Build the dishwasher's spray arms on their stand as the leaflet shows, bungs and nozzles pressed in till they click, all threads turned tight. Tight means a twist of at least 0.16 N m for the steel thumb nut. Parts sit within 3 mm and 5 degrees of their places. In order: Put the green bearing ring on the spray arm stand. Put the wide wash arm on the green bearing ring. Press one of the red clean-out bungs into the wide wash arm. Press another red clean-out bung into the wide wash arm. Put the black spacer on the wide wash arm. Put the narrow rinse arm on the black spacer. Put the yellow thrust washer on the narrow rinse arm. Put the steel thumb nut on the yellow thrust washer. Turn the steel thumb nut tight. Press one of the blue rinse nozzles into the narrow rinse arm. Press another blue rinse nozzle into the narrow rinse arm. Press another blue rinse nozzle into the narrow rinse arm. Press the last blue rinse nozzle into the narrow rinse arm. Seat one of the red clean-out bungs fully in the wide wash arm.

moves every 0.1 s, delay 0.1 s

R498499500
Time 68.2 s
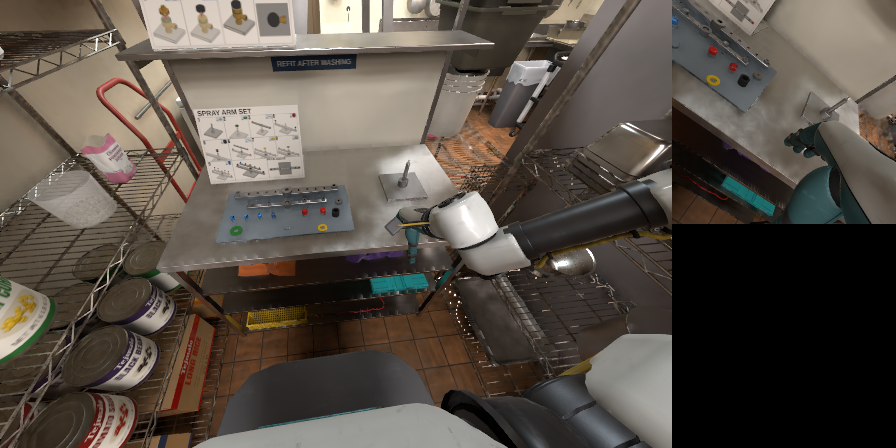C548 R544615331500600500487500599096t515488623i521606624m504606625r487607622l472604602e606516281

R499499500
R500498501500501500500
R503497503501502500500
R506495506501503500500
R509494508501504501500
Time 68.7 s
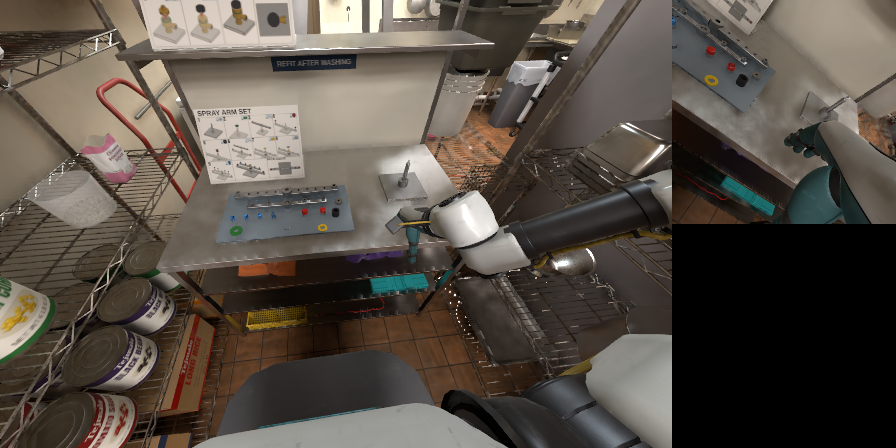C548 R545614332500600500488500599096t515488623i521606624m504606625r487607622l472604602e607517281

R512493510501506501500
R514493511501507502500
R516492512501508502500
R519491513501509503500
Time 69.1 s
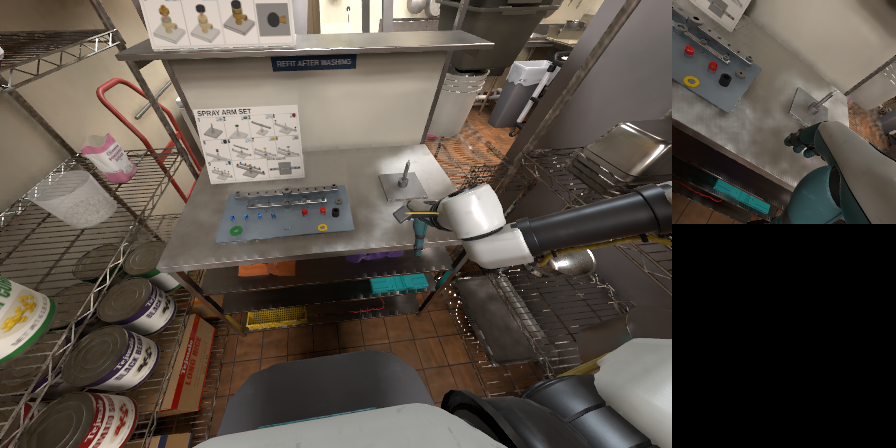C548 R551612337497600502497498600096t515488623i521606624m504606625r487607622l472604602e612521275

R522491513501510504500
R523491513501511505500
R523492512500511505500
R523494510499511506500
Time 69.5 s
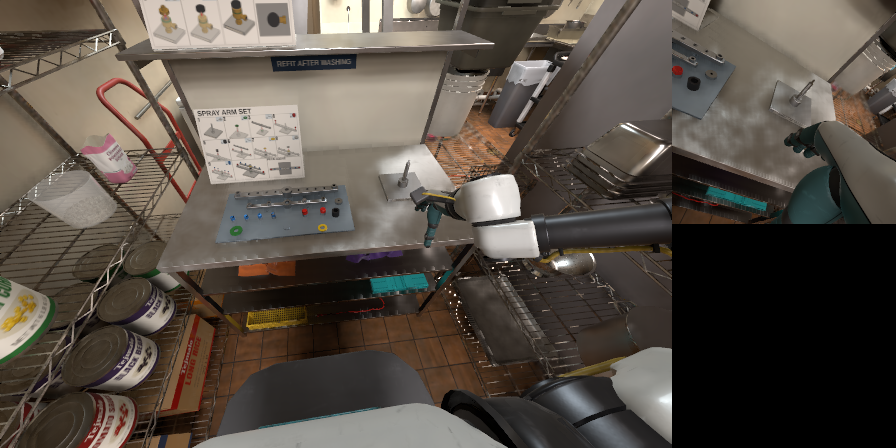C548 R559609342492600503510498599096t515488623i521606624m504606625r487607622l472604602e618527269

R522496509498511508500
R520497508497510510500
R518498507497509511500
R514500506497508512500
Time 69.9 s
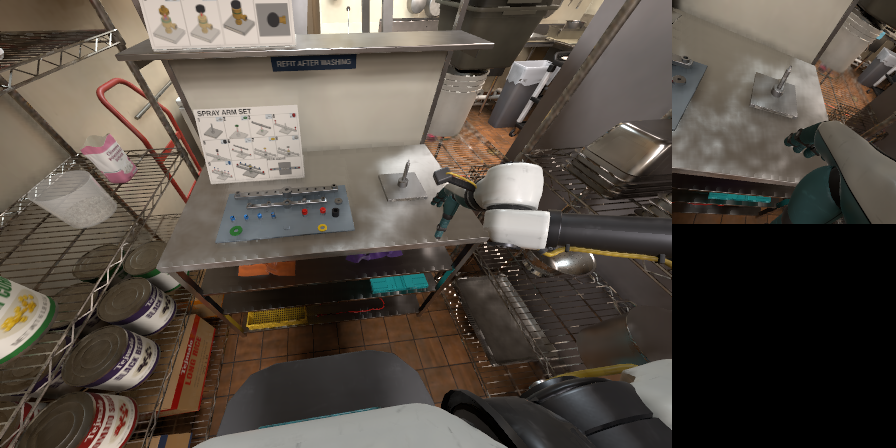C548 R568608346481598502525503597096t515488623i521606624m504606625r487607622l472604602e624538261

R511502507497506513500
R508502508497504513500
R506502510499502513500e500550493
R505502513501501511500e495554495
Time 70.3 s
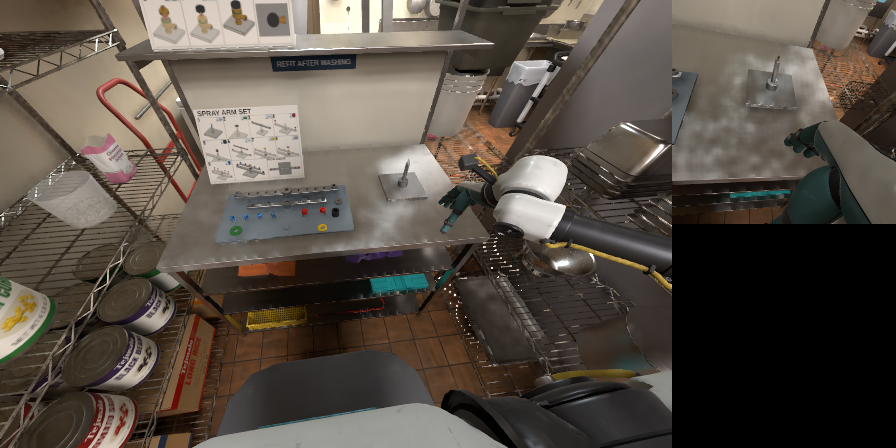C548 R573608349461592500532514594096t515488623i521606624m504606625r487607622l472604602e626560255

R505502516503499509500
R507503519504498506500
R508503521505498503500
R508506523506497500500
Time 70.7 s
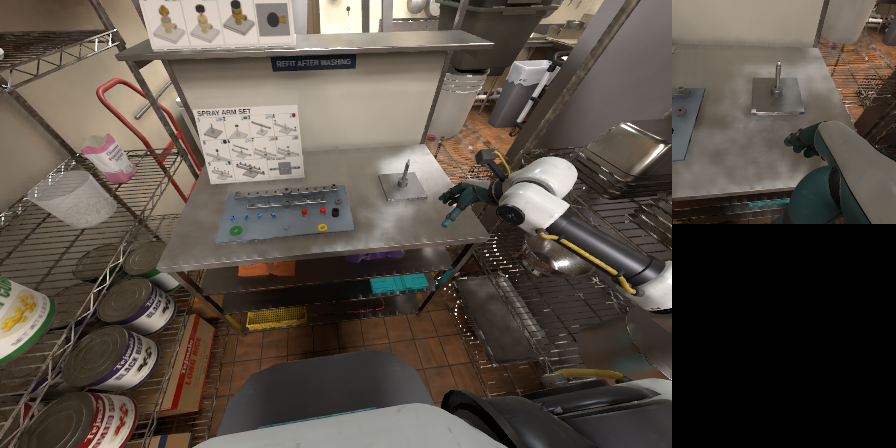C548 R576609355451587502529514595096t515488623i521606624m504606625r487607622l472604602e623575255

R507508524506496498500
R504510524506496497500
R500512523505496497500
R495514522503495496500
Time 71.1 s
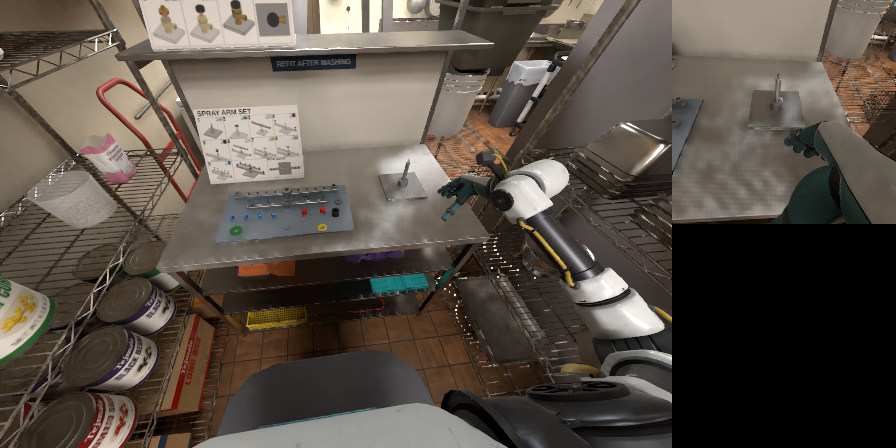C548 R579613365451587507524506597096t515488623i521606624m504606625r487607622l472604602e612595261

R488515521502493496500
R481514520502492496500
R476513519501491497500
R471512518501490497500
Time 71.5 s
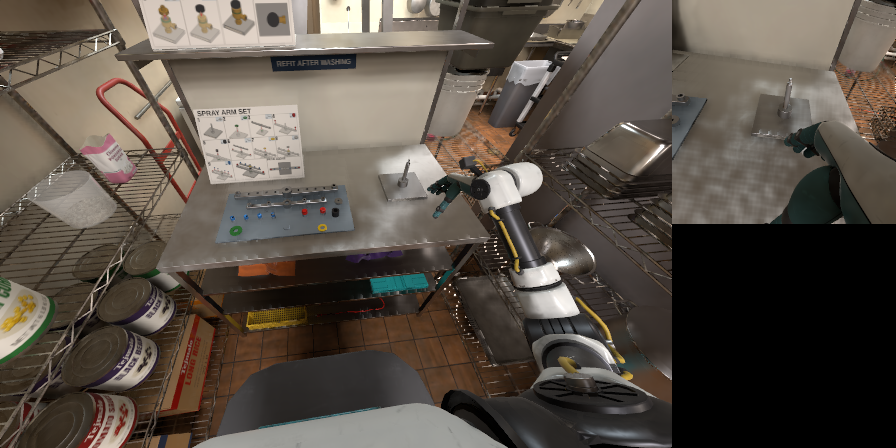C548 R574620374455589505513501599096t515488623i521606624m504606625r487607622l472604602e593609274

R467510517501489497500
R463507516501488497500
R460505514500488497500
R459503512500488497500
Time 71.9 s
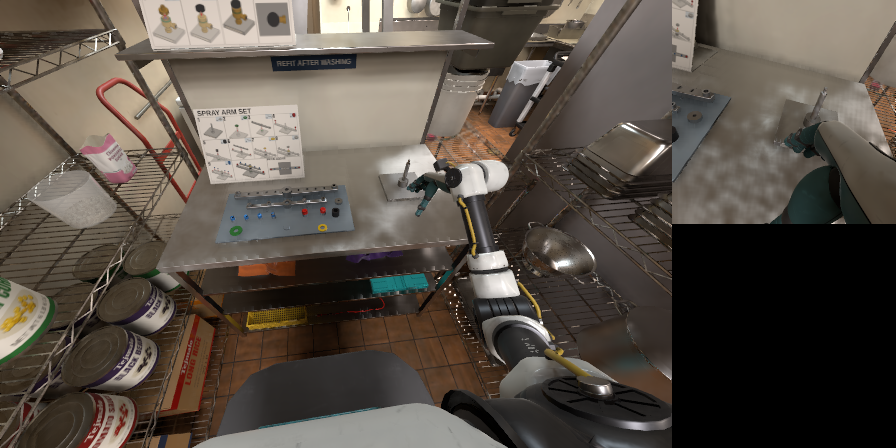C548 R563625381458591499499501600096t515488623i521606624m504606625r487607622l472604602e580613283

R459500509501487498500
R460498507501487498500
R461496506501488498500
R463495505501489497500
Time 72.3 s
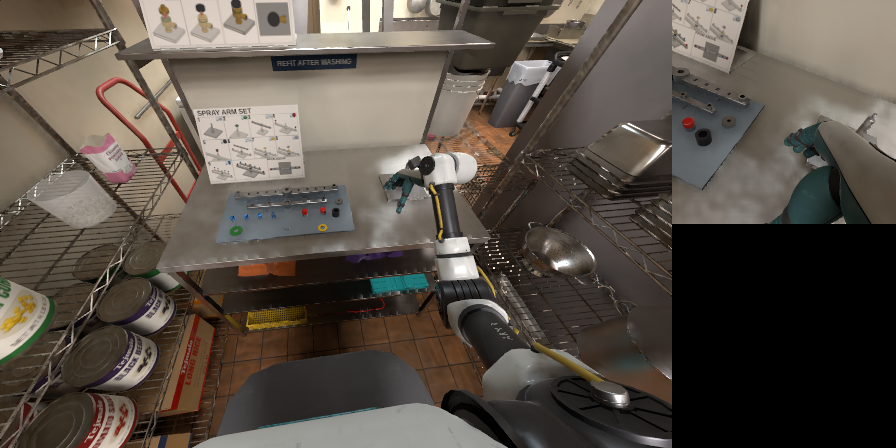C549 R546626385461592492481501598096t515488623i521606624m504606625r487607622l472604602e565612291

R465495503501489498500
R468494502501490498500
R473494501501491498500
R477494500501493499500
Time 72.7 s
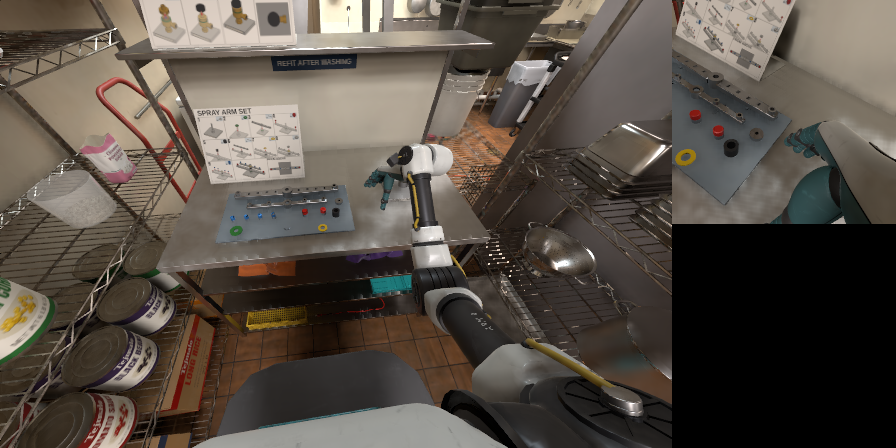C549 R532625386466593487466500594096t515488623i521606624m504606625r487607622l472604602e553610296

R482495499501495499500
R487495499500496499500
R491496499500497499500
hold
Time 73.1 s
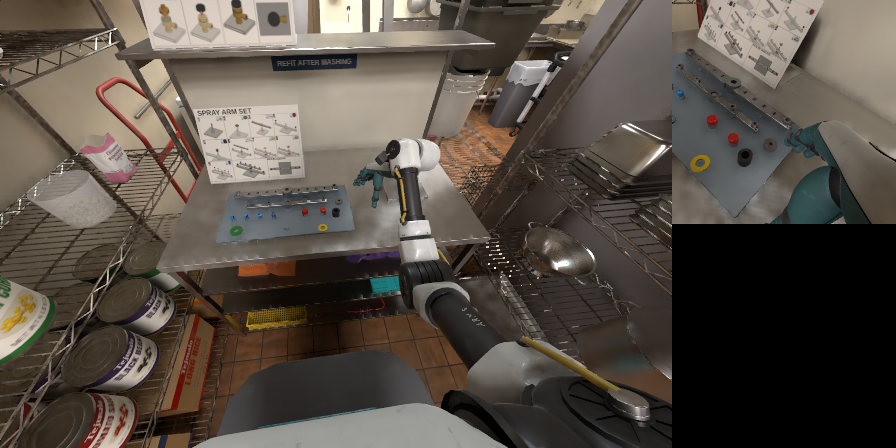C549 R525623387469594485458500591096t515488623i521606624m504606625r487607622l472604602e547608299

hold
hold
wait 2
R499497498
hold
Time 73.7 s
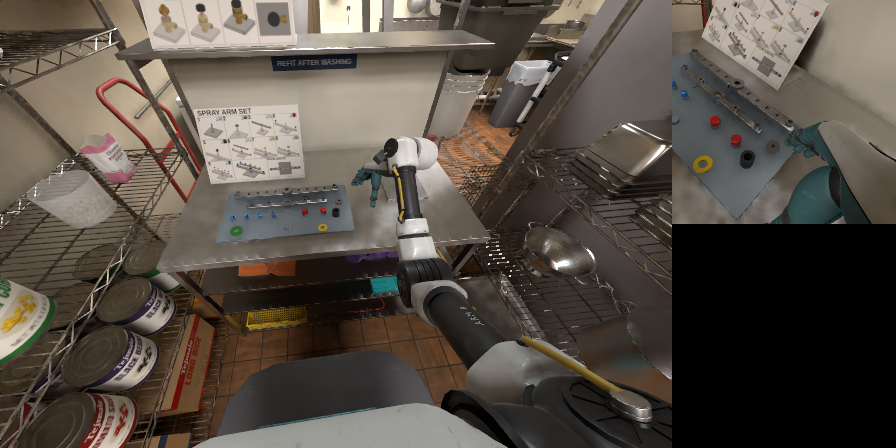C549 R524623387469594485457500590096t515488623i521606624m504606625r487607622l472604602e547607299

R498497498
hold
hold
hold
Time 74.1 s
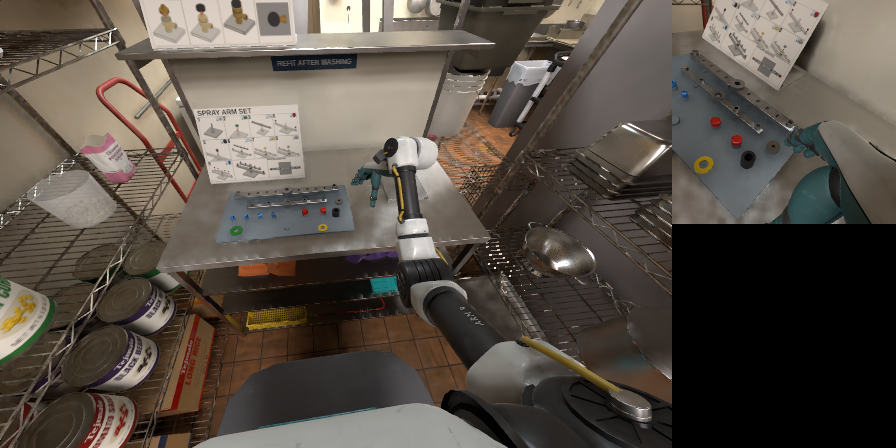C549 R524623386469594485457500590096t515488623i521606624m504606625r487607622l472604602e546607299

B500500503
B502500512
B504500525
B505500537
B507500547
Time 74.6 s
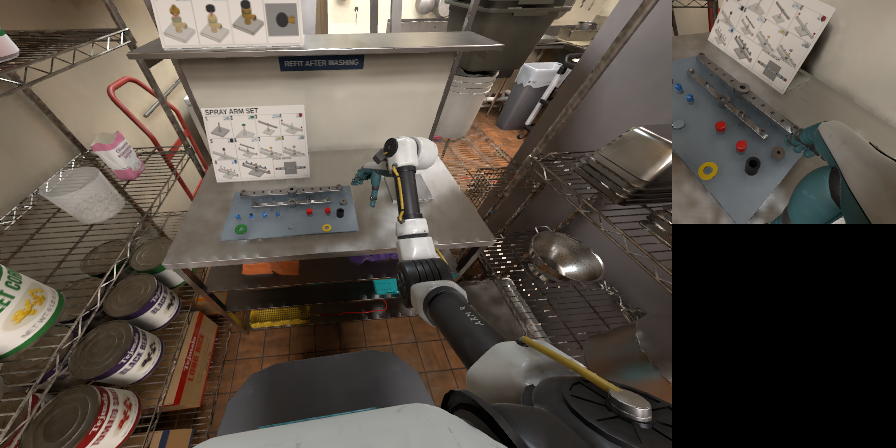C548 R524622387469594485457500590096t515488623i521606624m504606625r487607622l472604602e546607300

B509501557
B509501565
B510500570
B511500574
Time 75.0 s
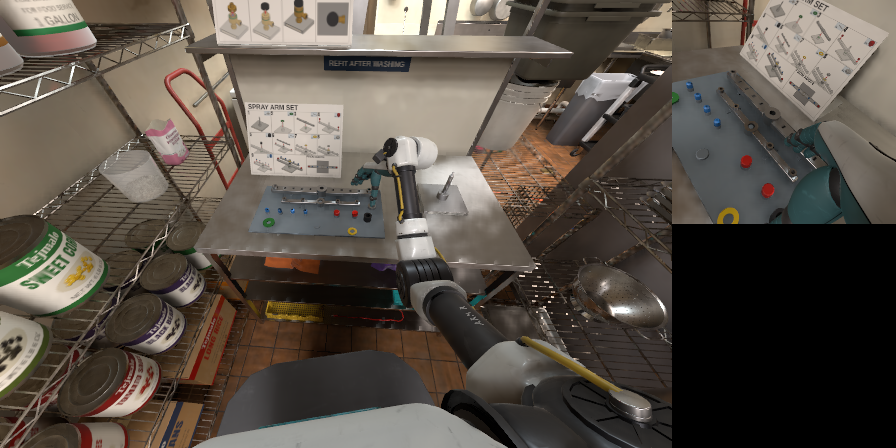C549 R523623386469594485457500590096t515488623i521606624m504606625r487607622l472604602e546607299

B511501577
B510501576
B510501574
B510501570
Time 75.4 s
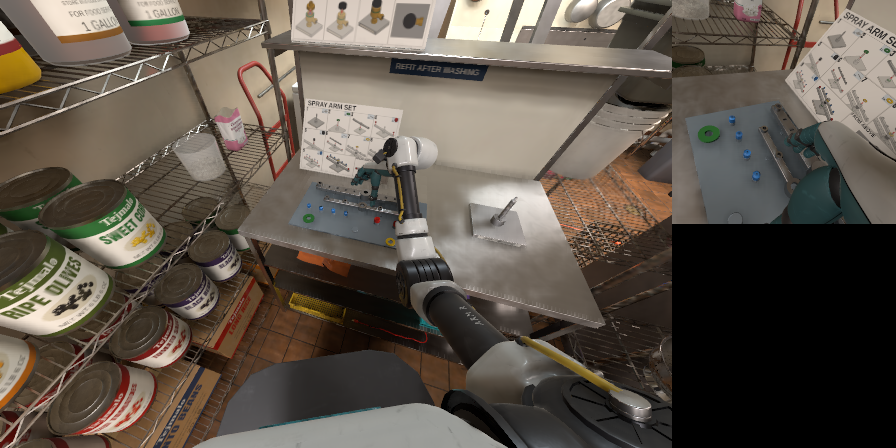C549 R523623386469594485457501590096t515488623i521606624m504606625r487607622l472604602e544607300

B510501565
B508500556
B506500546
B505500534
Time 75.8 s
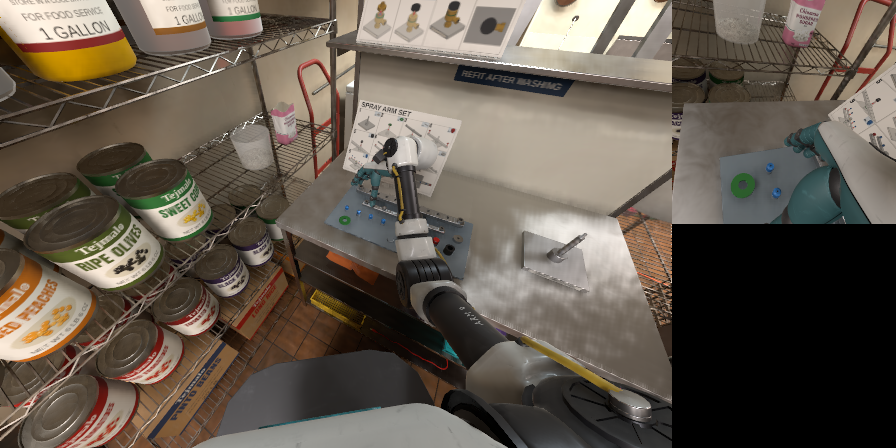C549 R524623386470594485457501590096t515488623i521606624m504606625r487607622l472604602e547607299

B504500523
B502500511
hold
hold
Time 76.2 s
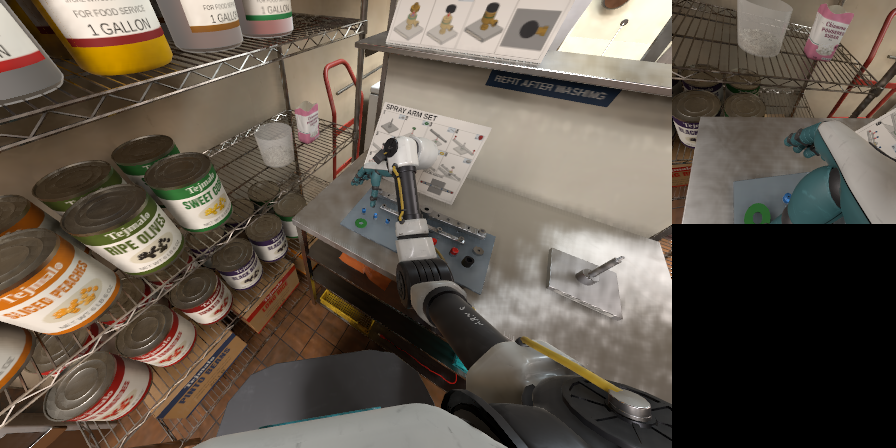C549 R524623386470594485457501590096t515488623i521606624m504606625r487607622l472604602e547607299

B500500500
Ri499500500m500496500
Ri497500500m500476497r500484501l500495502
Ri496500500m501450480r500456492l502471507
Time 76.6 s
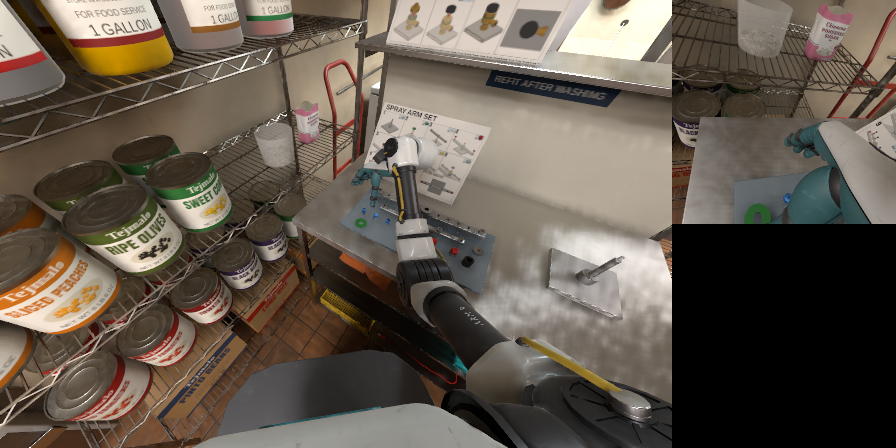C548 R524622386469594485457500590096t515488623i521606624m504605625r487607622l472604602e546607299

Ri496500500m502446456r502439465l506443491
Ri497500500m502468458r503455448l507443463
Rm501489476l504470455
Rm500498493l500494469
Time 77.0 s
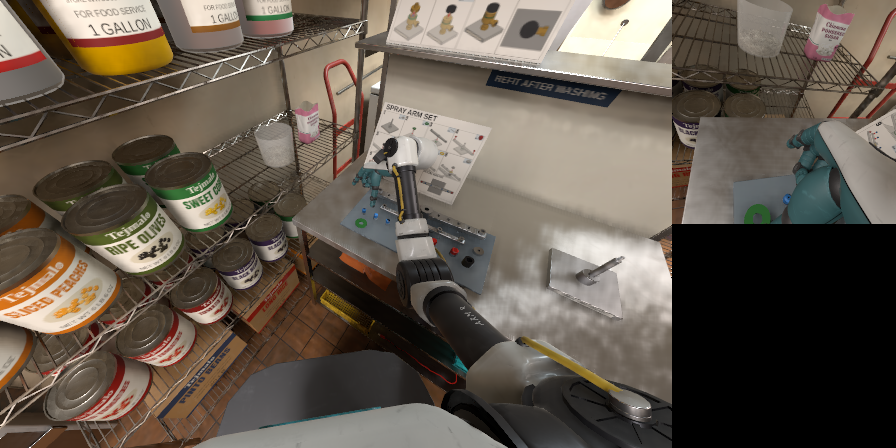C549 R524622386469594485457500590073t515488623i516605624m506546585r489542587l478545592e546607299

Rm500499495l500500491
R499499499t500503501i500497501r500500496l501500496
R500509498t500512501i500488501
R502521497t500511501i500488501
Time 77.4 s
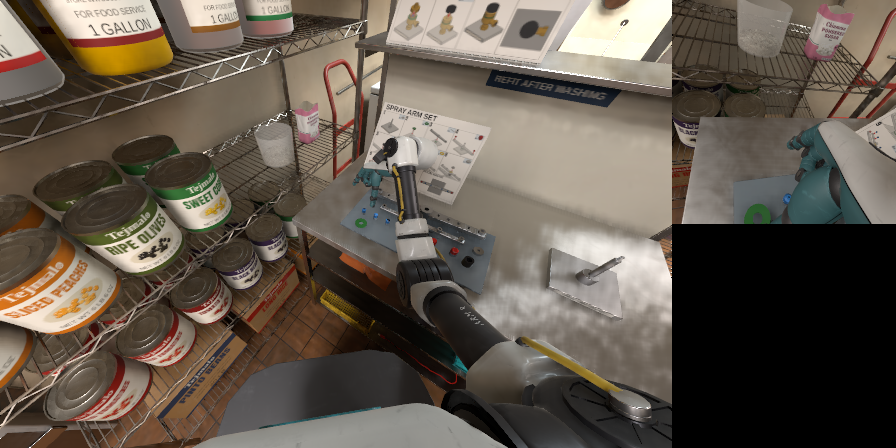C549 R524623386469594485457500590068t515490624i515602625m506544575r490540568l479539561e546608299

R505536497500501500500t500512500i500489500
R507545497t500511500i500490500
R507544497500502500500t500503500i500498500
R505534497t500516500i500485499m500500498r500501498l500500498
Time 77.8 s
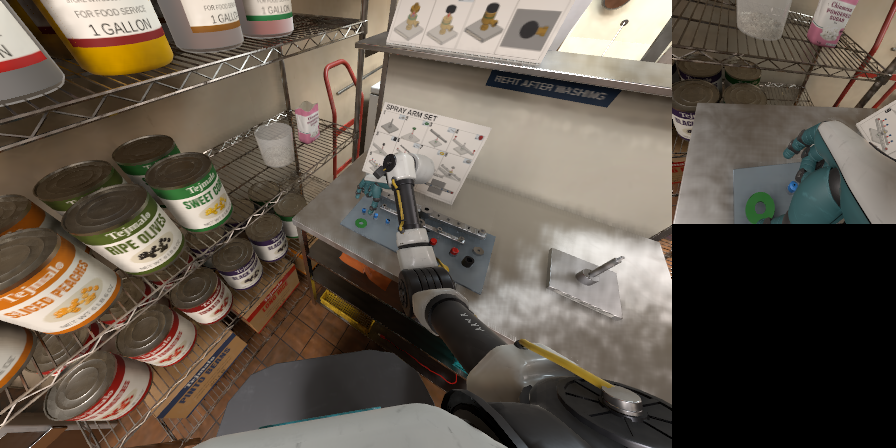C549 R526639386469594485457501590044t515506624i515586626m506544575r490540567l479539560e549613294

R502518498501501500500t500504500i500497500m500500499r500500499l500500499
R500506498t500503500
R499499499m500500501r500500501l500500501
hold
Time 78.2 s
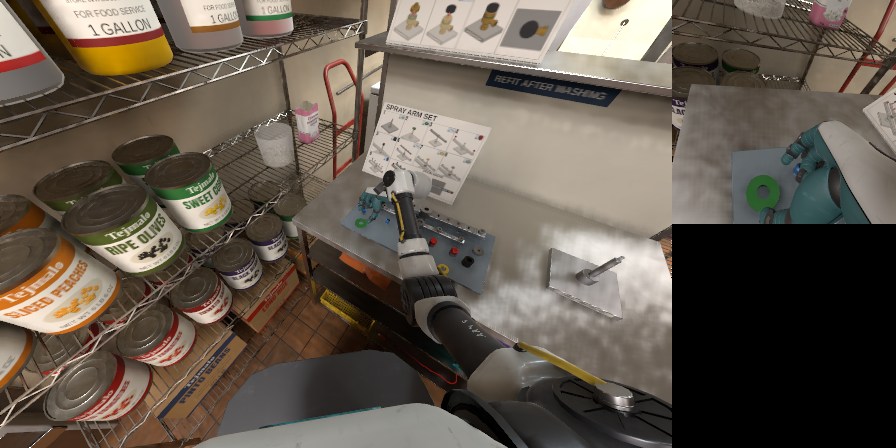C549 R527646385469594486459500591035t515512625i515581626m506544573r490540566l479539559e549614292

hold
R496507497
R493517495
R493523494
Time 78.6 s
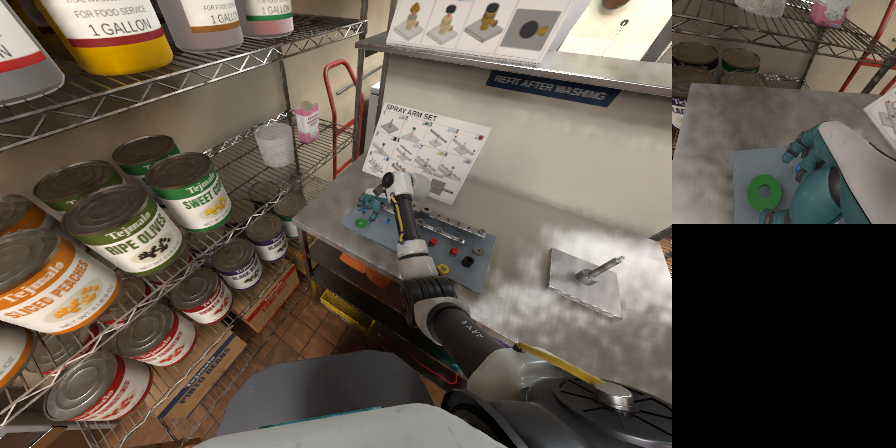C549 R526650385469594486459500591036t515511625i515582626m506544574r490540566l479539560e548615291

R496520496
R498512497
hold
hold
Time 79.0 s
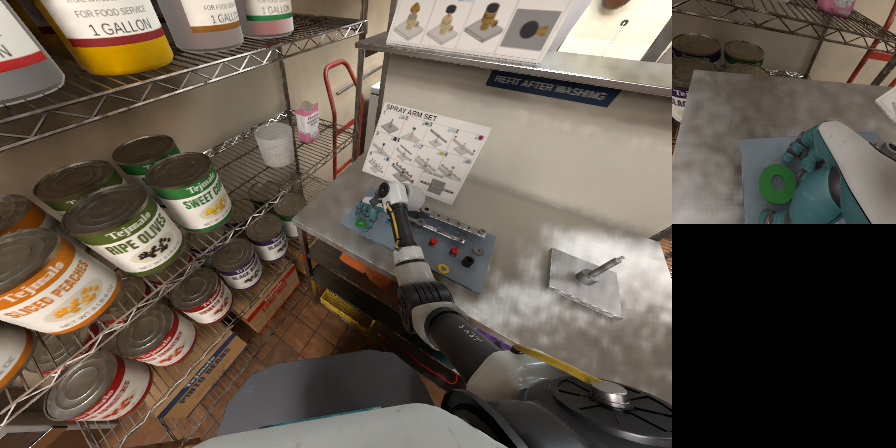C549 R525656384469594486459500591036t515511625i515582626m506544574r490540566l479539560e547616290

hold
Rt500505500i500496500
hold
Rt500505500i500495500
Rt500504500i500495500
Rt500504500i500494500
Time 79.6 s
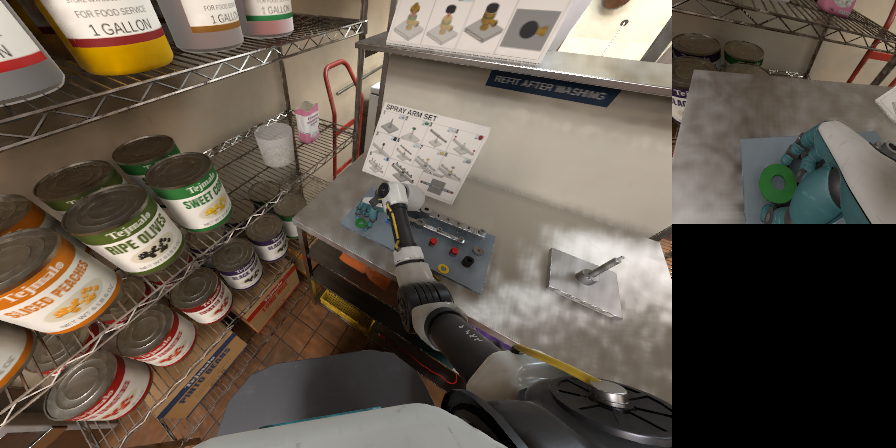C549 R525656384469594486459500591029t516516625i515577626m506544574r490540566l479539560e547616290

Rt499504500i499494500
Rt499504500i499494500
Rt500509498i501490498m500500499r500500499l500500499
Rt501519496i502481495m500500497r500500497l501500497
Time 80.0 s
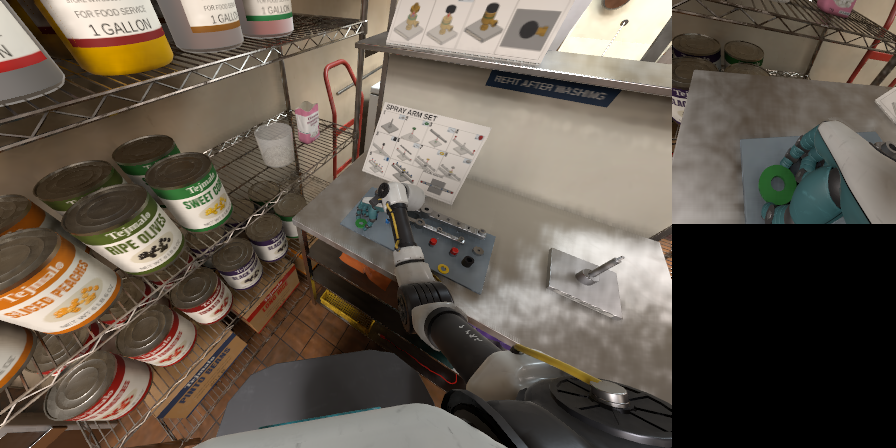C548 R525656384469594486459500591026t515518625i515573626m506543574r490540566l479539560e547616290

Rt502526493i504474492m500500497
R499495499t502526493i503476492m500500497r500500497l501501497
R499488499t502528493i503474492m500500497r500500497l501500497
R501479499i503474492m500500497r500500497l500500498
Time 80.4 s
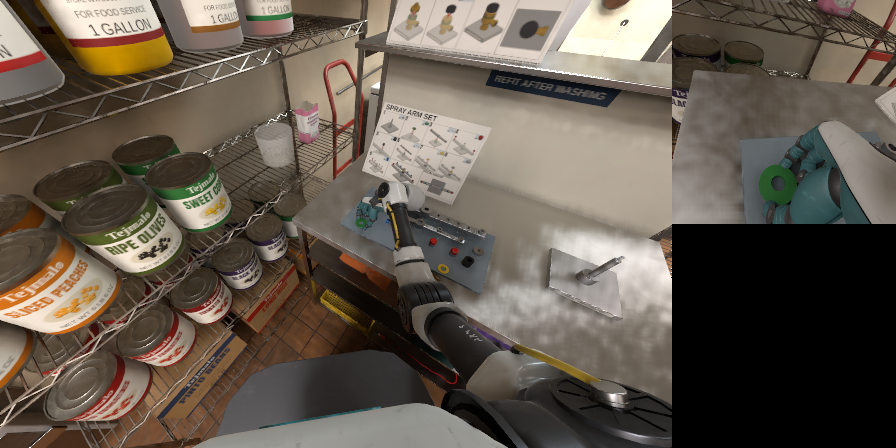C549 R525655384469594486459500591023t515520624i515571625m506544570r490540563l479540556e547616290

R504471499500501500500m500500497r500500497l500500498
R516469499500505500500
R534472499500511500500m500500497r500501497l500501498
R548478498500515500500
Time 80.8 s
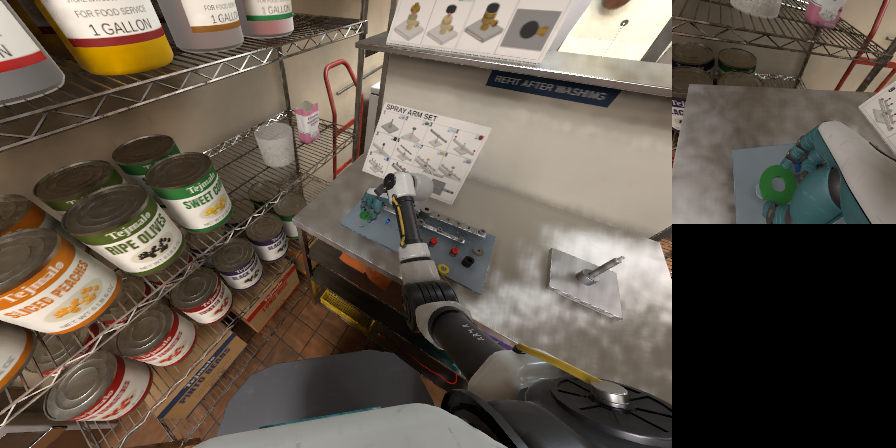C549 R530644384468594488463500593023t515519624i514571625m506544567r491540559l479540554e550616290

R554482497500517500500m500500497l500501498
R555484497500518500500m500501498r499501498
R555486498500518500500
R554486498500518500500
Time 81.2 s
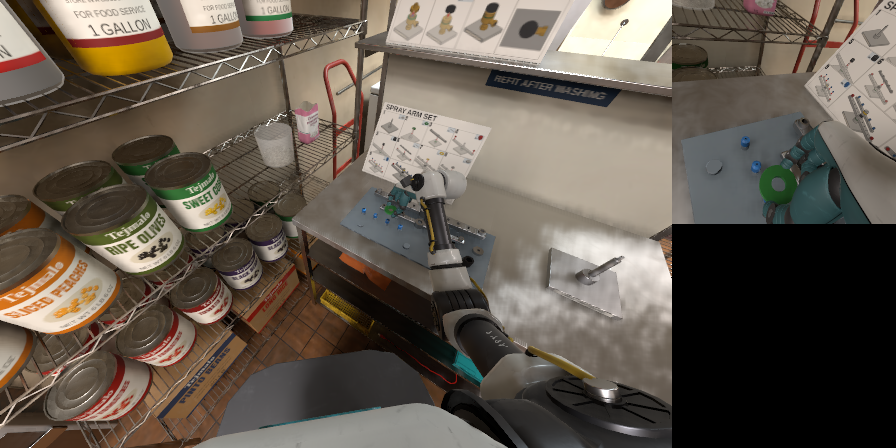C549 R552638384466594496487500599023t515519624i514571625m506544564r490541557l479541551e564617286

R554486498500518500500m500501499r500502499l500501500
R555486497500518500500
R555486497500518500500
R555486498500518499500
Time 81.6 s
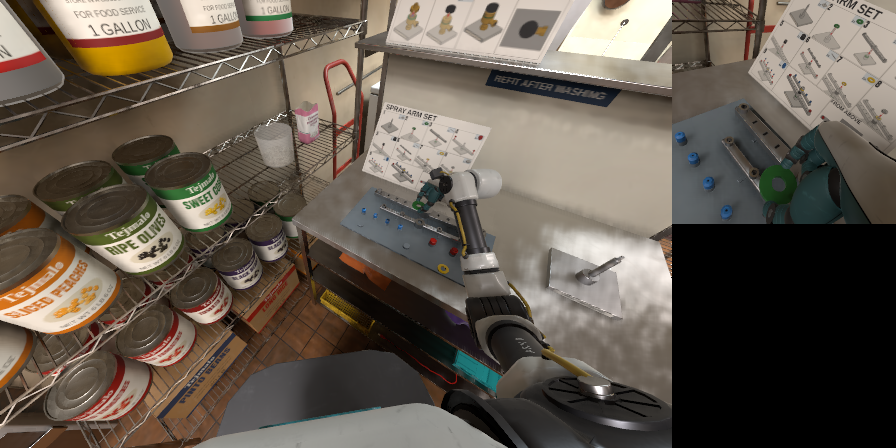C549 R575633384466594504513500599024t515519624i514571625m506545563r490543556l478542551e579614282

R555486498500518499500
R554485498500518500500
R554486497500518500500
R555486498500518499500
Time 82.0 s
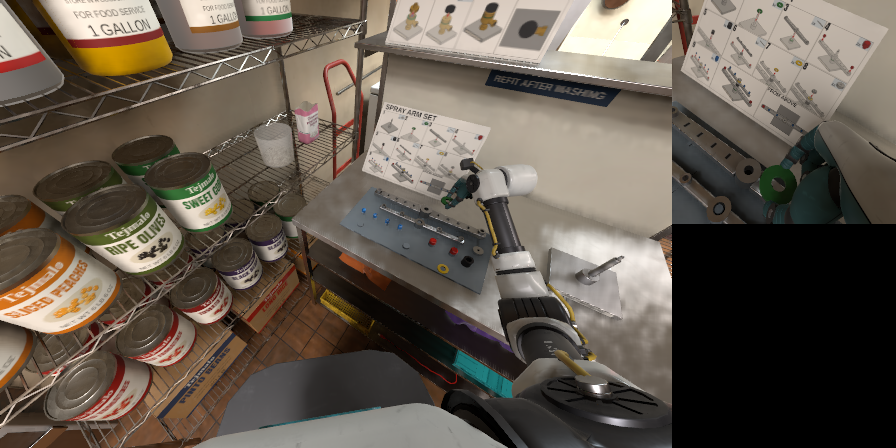C548 R598628384468594513538501593024t515519624i514571625m506545563r490543556l478542551e591608279

R555486498500518499500
R554485498501518500500
R554485498500518500500
R548487498500516499500
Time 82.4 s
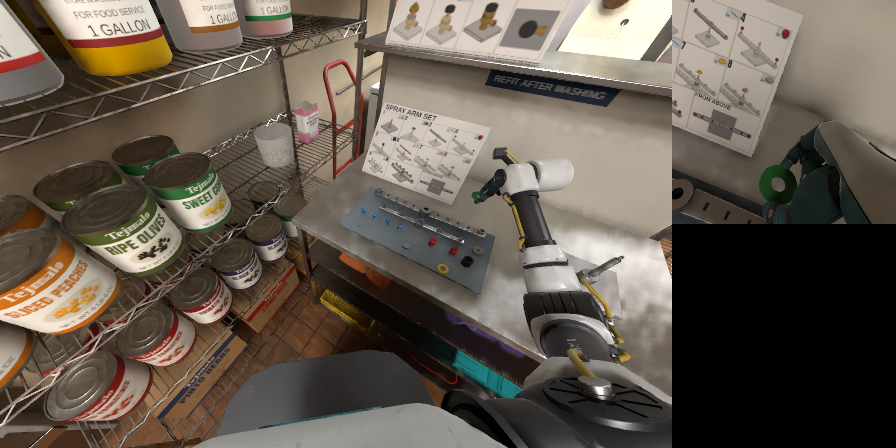C548 R621623384472594521560500580024t515519624i514571625m506545563r490543556l478542551e599601278

R539489498500513499500
R525493498500509499500
R511495498
hold
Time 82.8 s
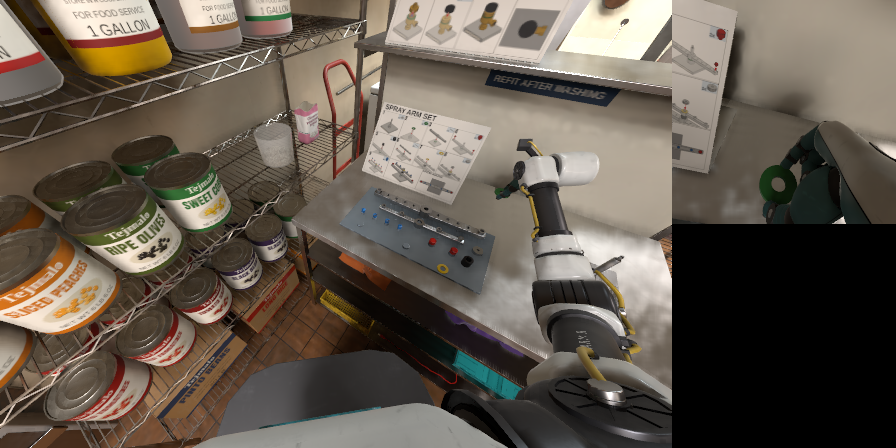C548 R636620384476594524572501569024t515519624i514571625m506545563r490543556l478542551e601595281

hold
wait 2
B500500499
B498497491
B494491475
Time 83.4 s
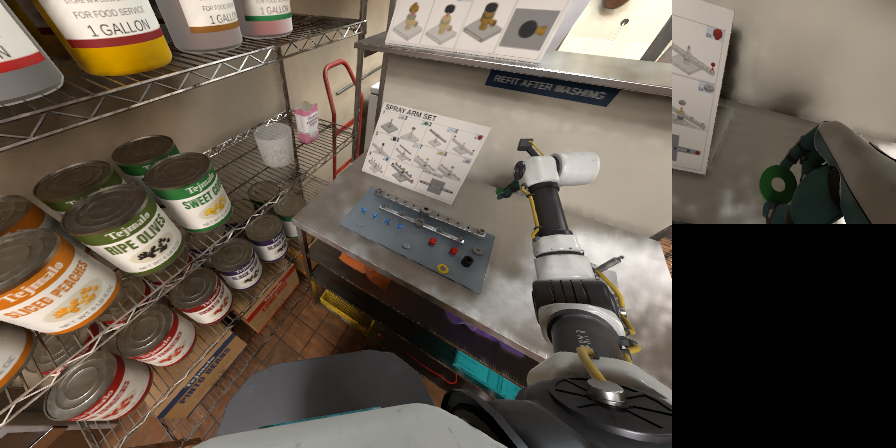C548 R636620384477594524573500569024t515519624i514571625m506545563r490543556l478542551e601595281

B490485458
B487481445
B484478437
B484477436
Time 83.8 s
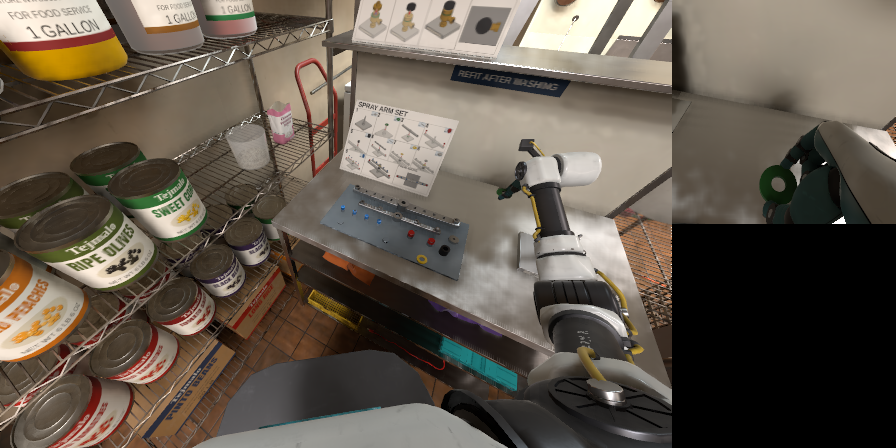C549 R637620383477594524573500569024t515519624i514571625m506545563r490543556l478542551e605595277

B485478439
B487482448
B491487462
B495493480
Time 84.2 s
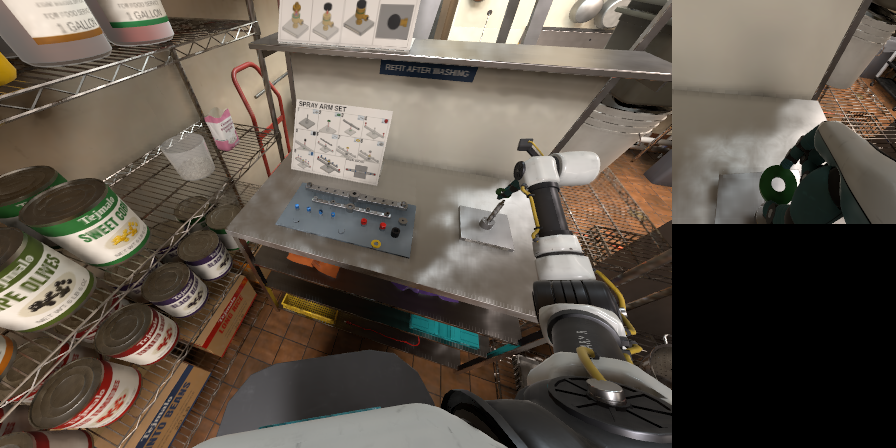C548 R635620384476594525572500569024t515519624i514571625m506545563r490543556l478542551e601595280

hold
hold
hold
hold
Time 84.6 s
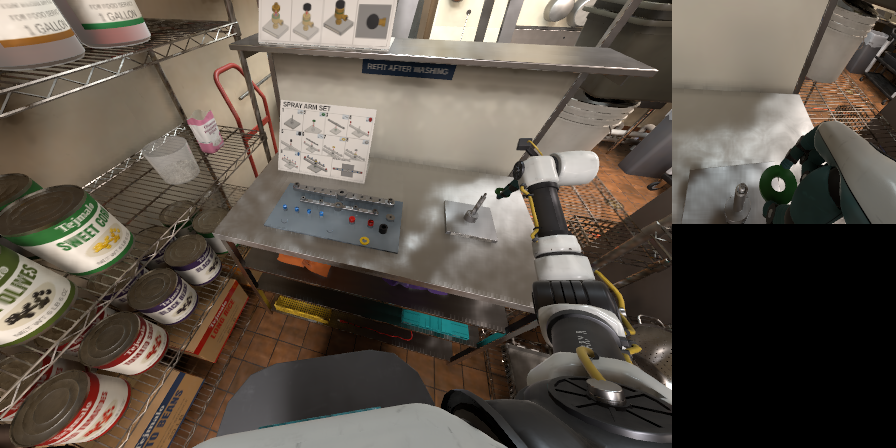C548 R635619384477594525572500569024t515519624i514571625m506545563r490543556l478542551e601596281

hold
hold
hold
Rt501527492
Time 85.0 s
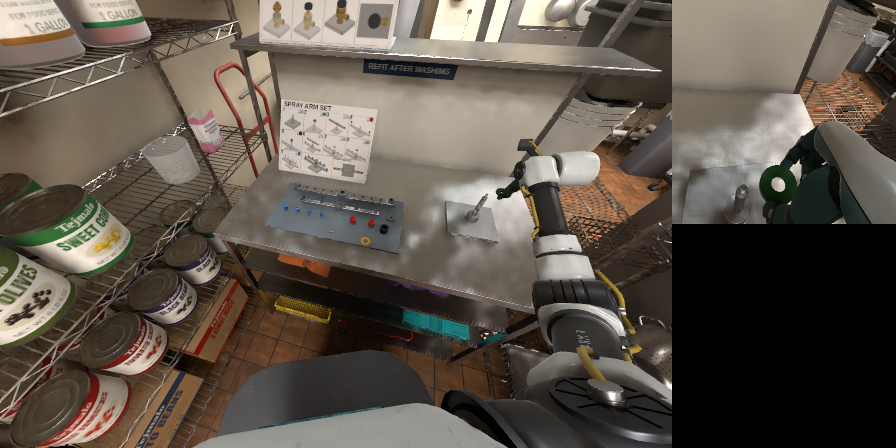C548 R636620384476594524573500569024t515519624i514571625m506545563r490543556l478542551e601595281

hold
hold
R491500504
R483502509
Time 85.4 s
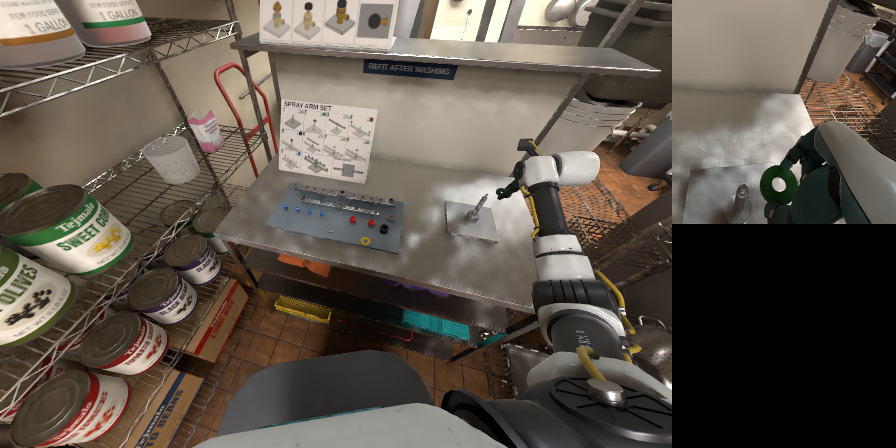C548 R636620384477594524573500569024t513520624i514571625m506545563r490543556l478542551e600596282

R478503511500500501500
R480503510
R488506506
R495509501
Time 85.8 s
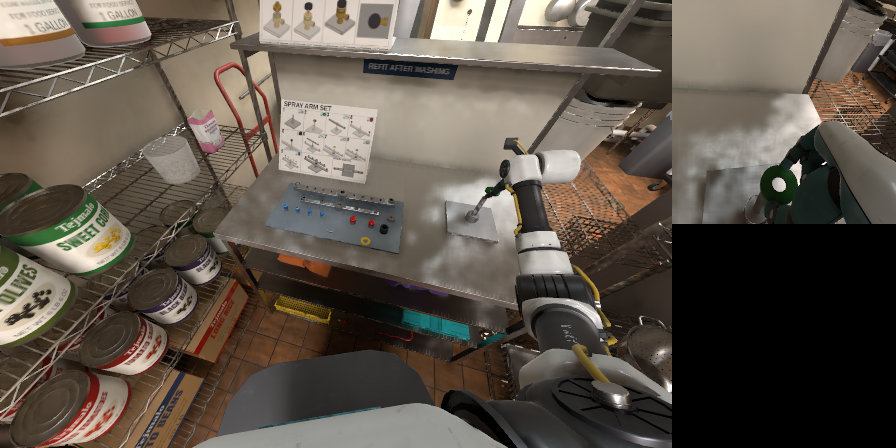C549 R628622389476594524572501569024t513520624i514571625m506545563r490543556l478542551e594598286

R499509498
R499508498t504527493
R499506499
R499505499
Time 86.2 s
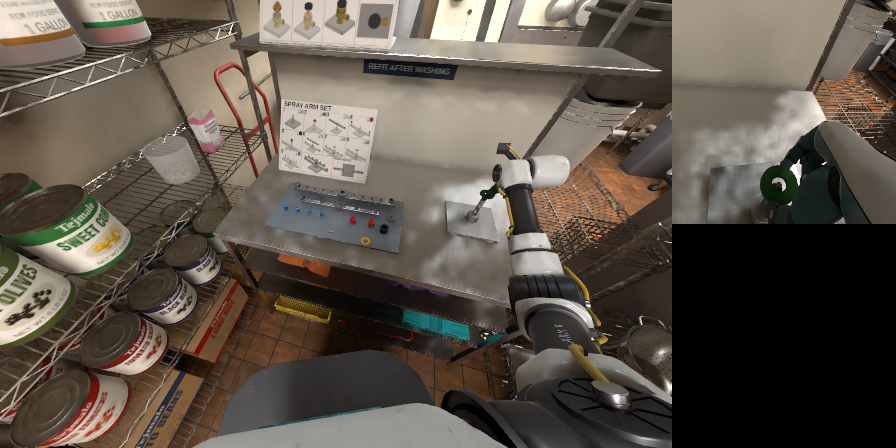C548 R628626389476594524573501569024t513520624i514571625m506545563r490543556l478542551e594599286

R499505499
R499506499
R499515498
R499528498
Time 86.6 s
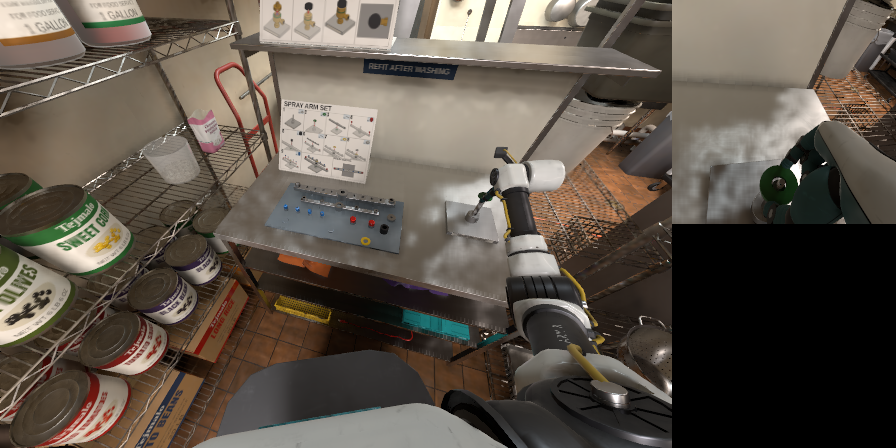C548 R628628389476594525572501569024t514519624i514571625m506545563r490543556l478542551e593600286

R499539499t502521494i503481493
R499544499
R499539499t500517495
R500527498t500518494i503484495
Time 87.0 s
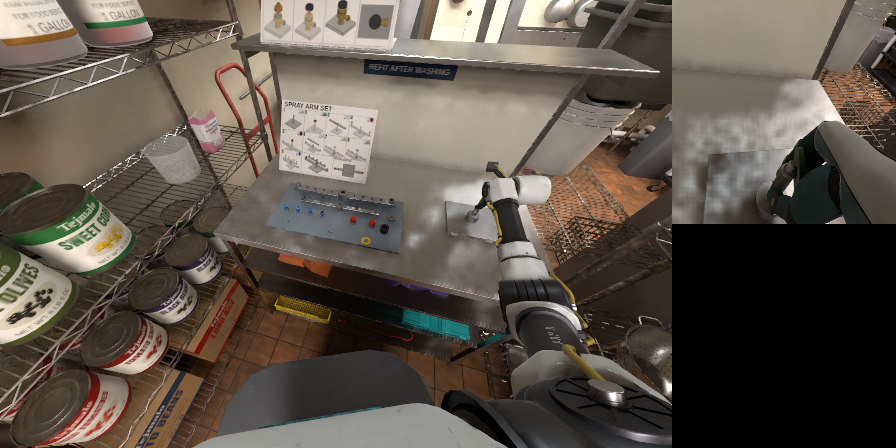C548 R628641390475594525572500569004t517533622i516557622m506545562r490543556l478542551e591603286

R501514497t497518494i503484495
R501507495
hold
Rt494515494i501487494
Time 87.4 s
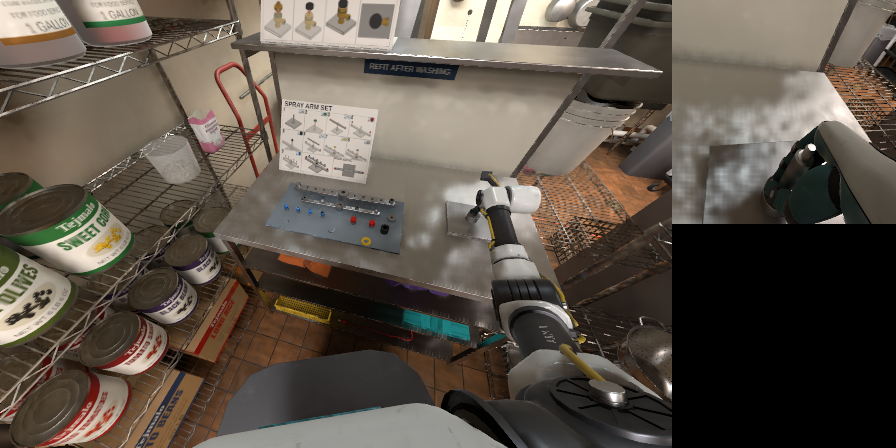C549 R628647390475593525572501569000t522537622i519552622m506546562r490543556l478542551e589604286

hold
R501502495t496508497i500493497
R502499495t500499500i499500500
R502497495t500498500i500502500
Rt499496500i500504500
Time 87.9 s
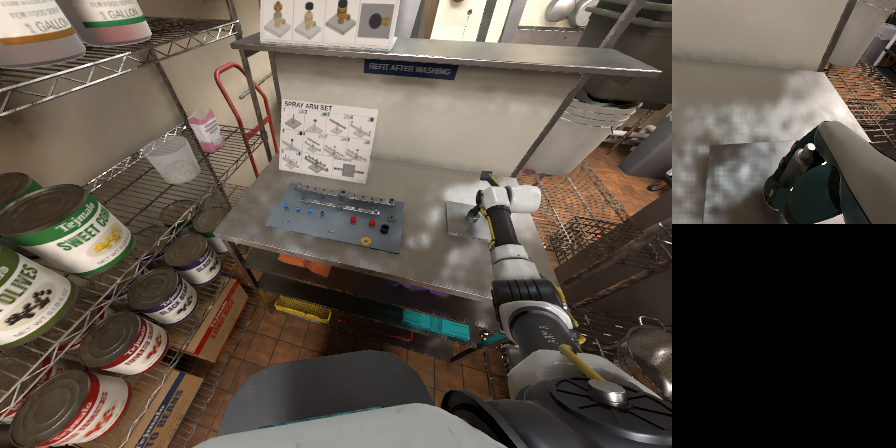C549 R628647390475594525572501569000t523536622i519554623m506546562r490543556l478542551e589604286

Rt496488501i499512501m500499503r500499502l500499501
Rt493477502i498525502m500499507r500496503l500500503
R499489498t492476501i497523502m500498507r500499505l500499503
R498477499t496488501i498512501m500499507r500499503l501498506
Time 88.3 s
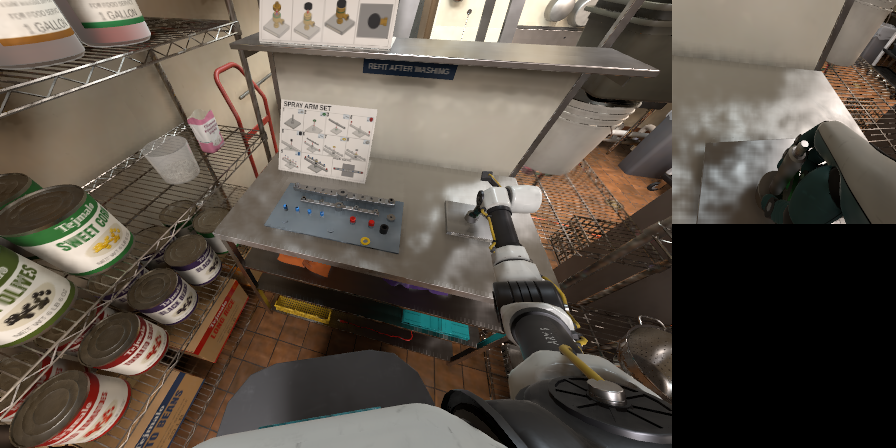C548 R628647389476594524573501569025t518519624i518574625m506544568r490540558l478541553e589604285

R499463499t498498500i498502500m500500505r500501505
R499455499
R499450498t500502500r500501503l500500502
R500449498m500500501r500500502
